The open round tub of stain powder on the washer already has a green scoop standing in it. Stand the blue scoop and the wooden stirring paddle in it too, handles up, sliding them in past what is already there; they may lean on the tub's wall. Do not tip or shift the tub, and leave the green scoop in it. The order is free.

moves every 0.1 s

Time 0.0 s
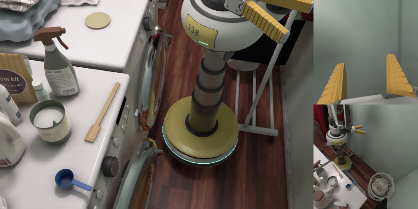C554 R574609381578507438438498422111e549525476

hold
R500502500
R500508500e500508500
R500515500e501516502
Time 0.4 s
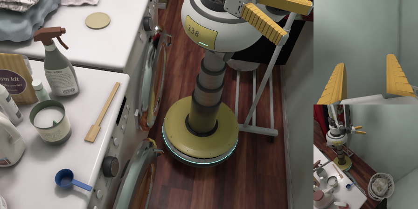C554 R574611381578507438438498422111e548526475

R500521500e500521501
R500525500e497522493
R500526500e496522493
R500522499e499520498
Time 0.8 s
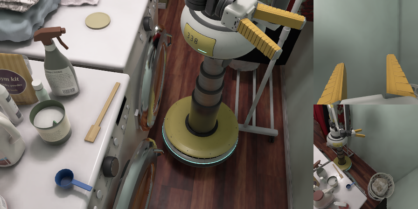C554 R574622381578507438438498422111e547536473

R500518500e501519503
R500519501e501520503
R500521500e501521501
R500521499e500521501
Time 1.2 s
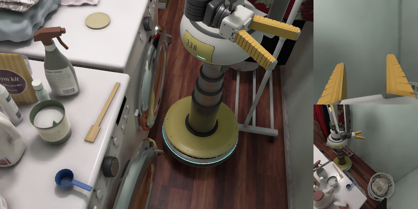C554 R574631381578507438438498422111e547545473

R500521500e501521501
R500519501e501520502
R500516500e503519507
R500511500e505515509
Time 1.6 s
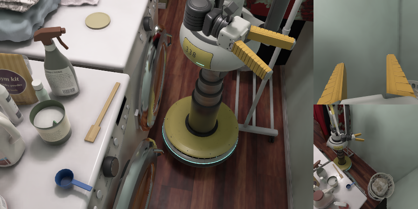C554 R574638381578507438438498422111e548554474

hold
hold
hold
hold
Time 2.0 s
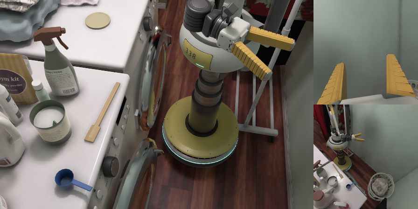C554 R574639381578507438438498422111e549555476

hold
R496503497502500503460
R491506494504500506460
R487508491505500508460
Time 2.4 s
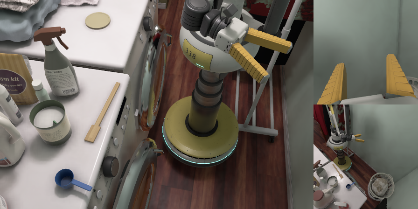C554 R571640380578514438438497421111e549555477

R484510489506500510500
R480511487508500513500
R477512486509500514460
R475514485509500515460
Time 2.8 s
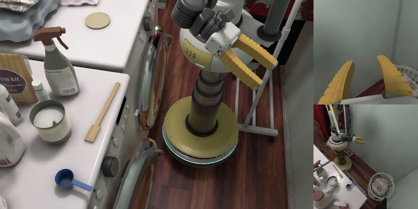C554 R564644375575532441440495420068e550554480

R472515483510500516472
R469516482510499516500
R467516482510499516500
R466516482510500517500
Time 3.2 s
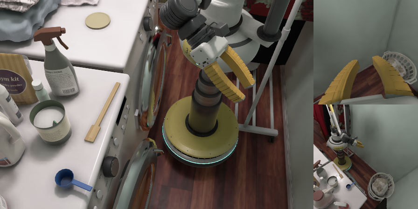C554 R549652366564559450443492418040e549555477

R465516481510500517500
R464517481511499517500
R463518480511499517500
R462517480510499517500
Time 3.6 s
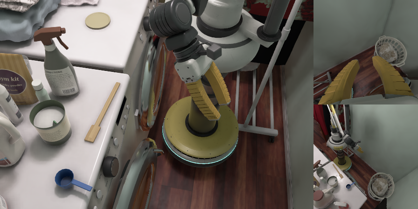C554 R535658358550577460446491416040e545557469

R462517480509499517500
R461517480509499517500
R460517480510499517500
R460517480510499517500
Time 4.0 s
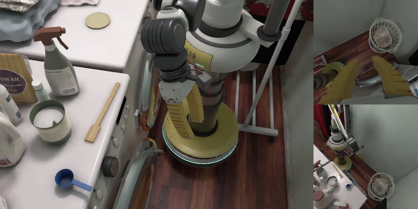C554 R516666349527593475451491413040e540562457

R461516480510498517500
R461516480510498517500
R461516480509499517500
R461515481509499518500
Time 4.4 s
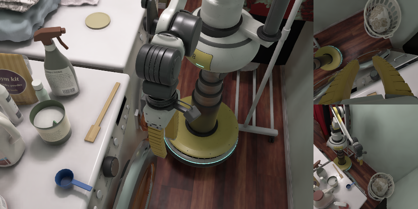C554 R499673340504599489456492411040e536569443

R463514481510498518500
R464514481510498517500
R464514482510499517500
R466513483509499517500
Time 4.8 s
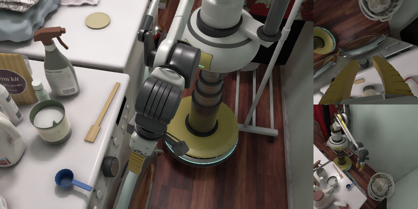C554 R483679332479598504459495409040e533581430

R468512483509499518500
R469511484509499518500
R470511484510499518500
R473510486509499517500
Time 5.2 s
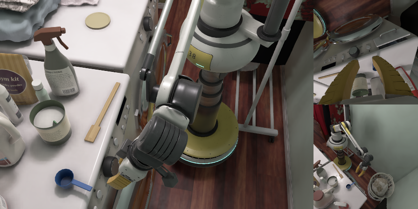C554 R472682326459590515461498408040e532596417

R476509487508499516500
R479508490507499515500
R482507491507499513500
R486506492506500511500
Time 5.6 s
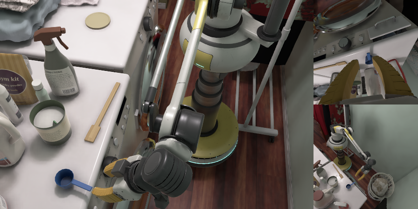C554 R461686321439575525462500407040e531611409

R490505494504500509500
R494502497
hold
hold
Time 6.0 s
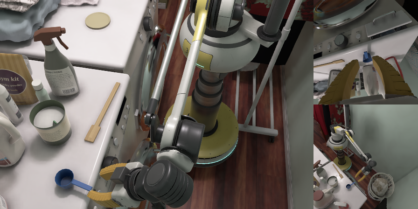C554 R459686319435571527462500407040e532618406

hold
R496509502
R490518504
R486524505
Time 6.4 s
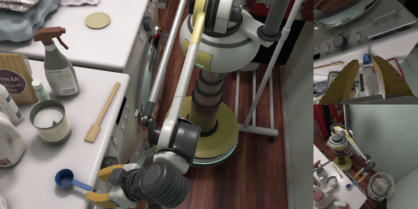C554 R457690320434571526463500407040e531619406

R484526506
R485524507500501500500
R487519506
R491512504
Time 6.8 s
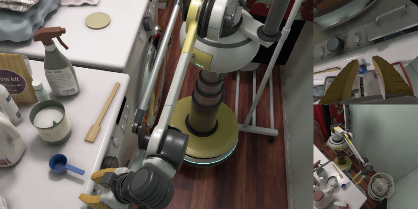C554 R450701323435571527462500408040e527624406

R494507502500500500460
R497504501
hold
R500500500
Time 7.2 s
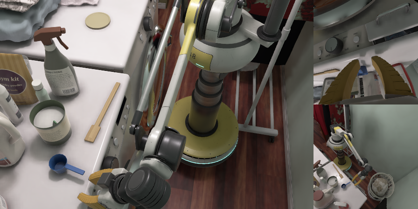C554 R449702323435571527462500408036e526626406

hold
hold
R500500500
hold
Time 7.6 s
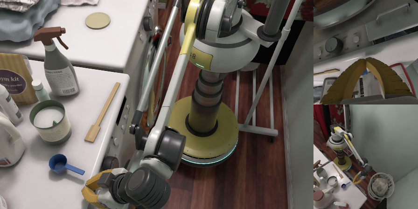C554 R449702323435571527462500408000e526626406

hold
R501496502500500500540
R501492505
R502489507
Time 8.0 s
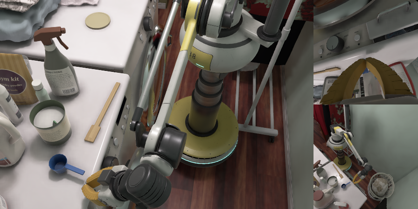C554 R449700325435571527462500408000e526623406

R501488508
R501488509
R500488510
R499489511
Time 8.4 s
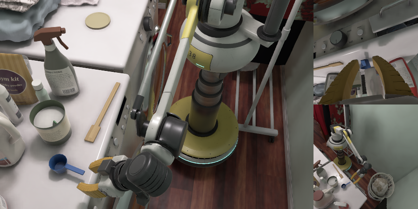C554 R450695328434571527462500408041e527615409

R498492511
R496497510
R494502509
R491510507
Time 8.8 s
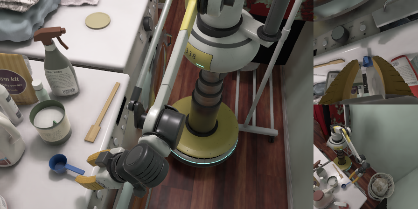C554 R448694333435571527462500408041e526610411

R489515506
R490516504
R491515504
R494510503
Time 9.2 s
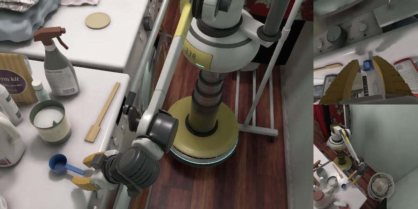C554 R443701335435571527462500408041e524613411

R496505502500500500460
R498503500
R499502500
hold
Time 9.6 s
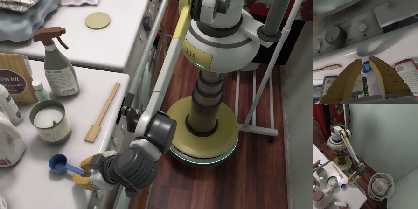C554 R442702335435571527462500408012e523615411

hold
hold
hold
hold
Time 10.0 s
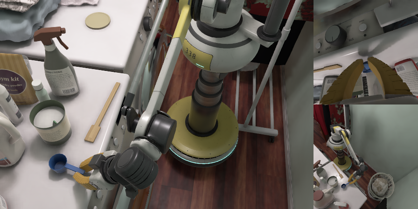C554 R442702335434571527462500408011e523614411

hold
R500494500
R500488500
R500485501503498498500
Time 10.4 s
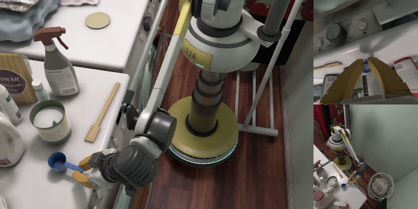C554 R442699335435571527462501408011e523613411

R500485502506495497500
R500485503509493496500
R500485504511492495500
R499484505513490493500
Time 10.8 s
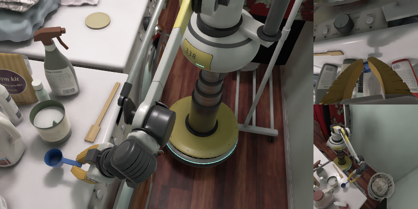C554 R442692336437571530473516405011e523610412

R499483506514490493500
R499482507514489493500
R500483507514489493500
R499483507515489493500
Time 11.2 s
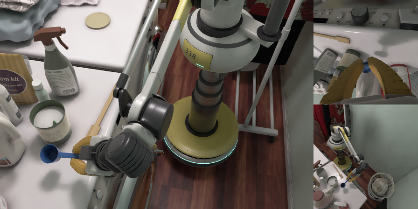C554 R442685339439571535492538408011e523607414

R499483507515490493500
R499483507514490493500
R498483507514490493500
R498482507514490493500
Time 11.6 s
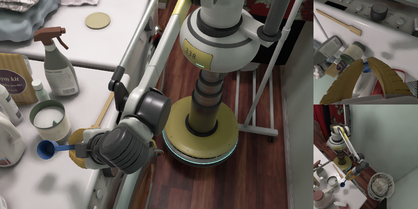C554 R441677342440569541511557419011e523606414

R498483507514490493500
R498483508514490493500
R498483508515490493500
R498484507515490493500
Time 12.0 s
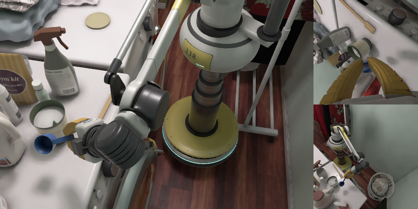C554 R440670346441566546529571435011e523605415

R497484507515490493500
R497484508514490493500
R497485508514490493500
R496486508515490492500
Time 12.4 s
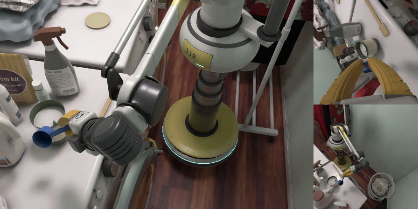C554 R439664349440563550544578455011e522604416

R496486508515491492500
R495487509514491492500
R495487509514491493500
R495488509515491492500
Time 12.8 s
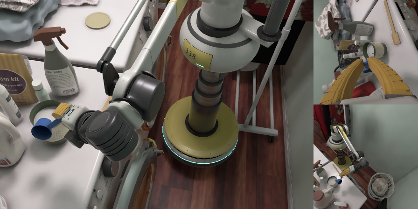C554 R437658352440558555558579479011e522604416

R494489509515491492500
R493490509515491492500
R493491509515491493500
R493492508515491492500
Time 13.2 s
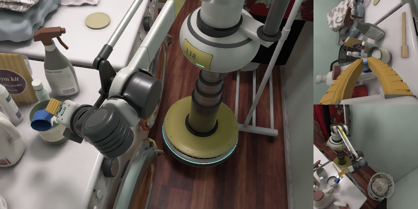C554 R434653356438552560569572509011e521603417

R492493509515491492500
R492493509514492492500
R492494509514492492500
R492496508515491492500
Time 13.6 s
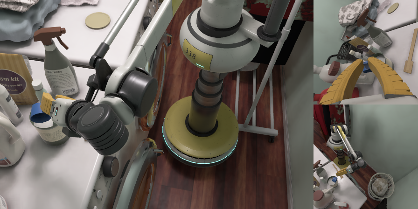C554 R430650360437546562574559532011e520603418

R491497508515491493500
R491497507515492493500
R492499507515492492500
R492501507515492492500
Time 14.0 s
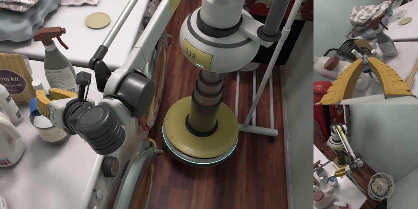C554 R427650363433539564574540553011e519602419

R492503507515492492500
R492505506515492491500
R492508505514492491500
R493509505513492491500
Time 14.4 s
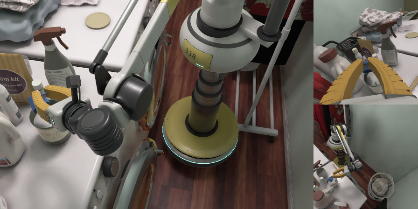C554 R423652366431534564571520567011e518602419

R495509505512493492500
R496509503510494493500
R497508502508496494500
R498505501505498496500
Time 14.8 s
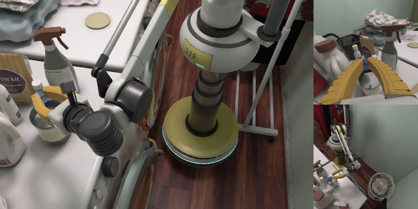C554 R421656367428531563566500575011e517603419

hold
hold
R501514499499499502500
R500528499499498504500
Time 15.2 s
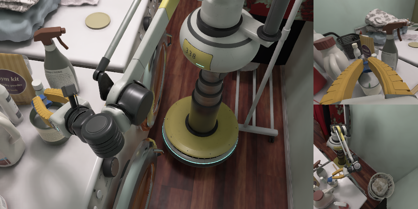C554 R421658367428531562565501576011e517604419

R500536499
R499536500
R499531501
R499522501
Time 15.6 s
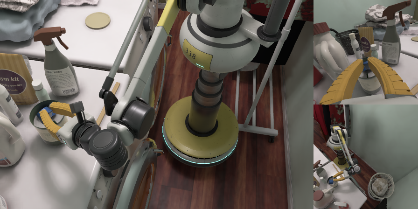C554 R421674367426528561564502577011e516611416

R500513500
R500507500
R501503499
R502501498
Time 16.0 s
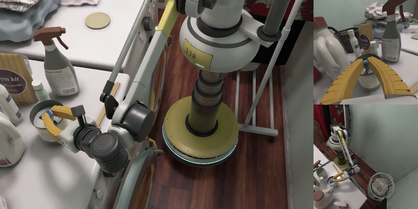C554 R421677367426529561564502576011e515613415

R504500496
R505500496
R503500497
hold
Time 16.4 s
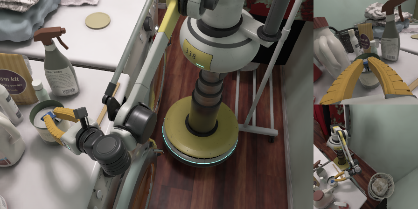C554 R423677366426529561564502577011e516614414

hold
hold
R497499503
R494499506499500500500
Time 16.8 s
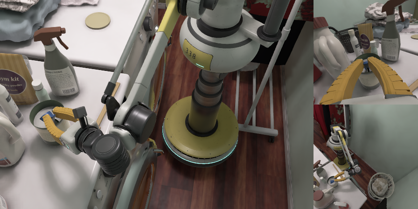C554 R422677367426529561564502576011e516613414

R494502506498500499500
R497504503498500498512
R499503500499500498500
hold
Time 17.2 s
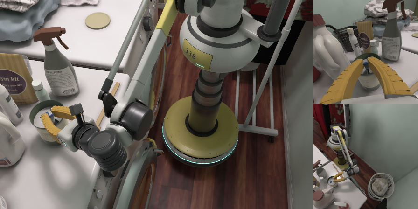C554 R420678368427532560564503576011e515612415

hold
hold
hold
hold
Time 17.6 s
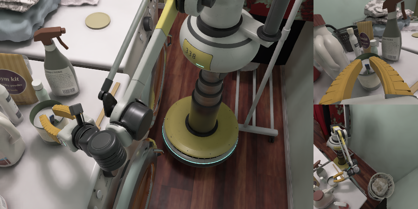C554 R420678368427532560565503576022e515612415

R503496498
R507491495
R512485490
R515482487499500500512
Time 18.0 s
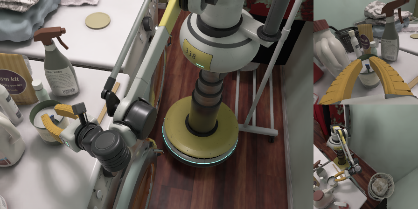C554 R424673365427532560564503576022e517611415

R515484490496501499500
R515487495493503498500
R514492499490504497500
R513495501487504496500
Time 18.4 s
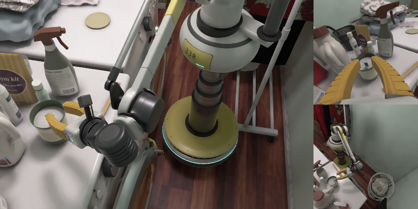C554 R431668363431542559568509573035e520605417

R512498505485505495500
R512501508484506494500
R511504510483507494500
R511505511483507494500
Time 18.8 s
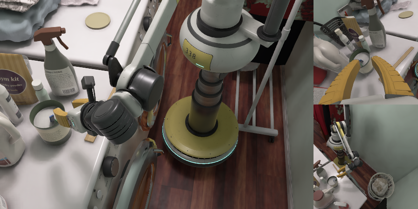C554 R436669366440561552575520563035e521594423

R511507513483507494500
R511509515483507494500
R510510516483507494500
R510510517483507494500
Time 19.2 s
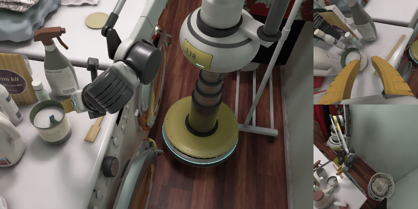C554 R440672372450576542582527551035e522583433

R510511517483507494500
R510512518483507494500
R509513518483507494500
R509512519484507494500
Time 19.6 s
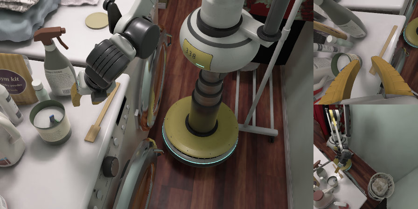C554 R444678381462589524590530532035e524573444

R509513519484507494500
R509513519483508494500
R509513519483508494500
R508512519483507494500
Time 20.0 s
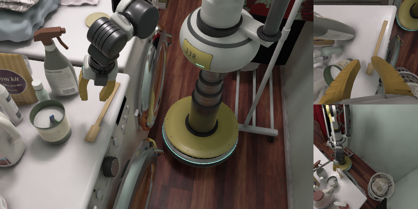C554 R448684389471596504595528515035e525567454

R508512518483507494500
R509512518483508494500
R509512518484508495500
R508511517484507495500
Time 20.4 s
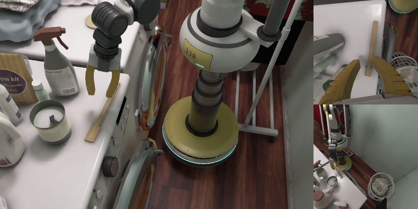C554 R451689397478596483598522497035e526563463

R507509516484507495500
R507509515483508494500
R507508513484508495500
R507508513484508495500
